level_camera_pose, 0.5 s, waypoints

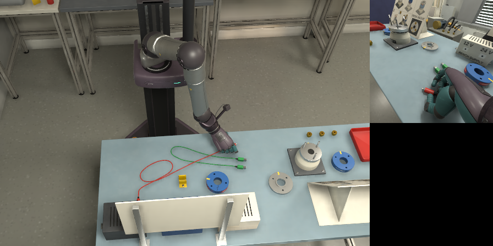R 228 1465 943, 41 89 21, 45 0 -89, 10, tips 17 29 107, 18 65 108, 6 44 74, -10 40 66, -21 39 60. Base. Camera 1471, 0 81 59, 100 -1 0
R557866486541589521545500411010t500500500i500500500m500500500r500500500l500500500 B500500500

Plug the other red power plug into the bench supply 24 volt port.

R557870486541589520545500411010t499500500i499501499r500501499
